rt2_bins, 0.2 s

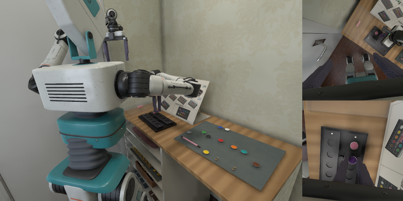R 467 -209 63, 0 0 -100, 69 -72 0, 25. L 439 37 435, 0 0 -100, 0 -100 0, 128. Base. Camera -470 -430 480, 91 26 -33, 25 -97 -7

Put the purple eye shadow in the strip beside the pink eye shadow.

0 128 129 127 128 128 128 224 128 128 128 128 128 128 0 128 128 128
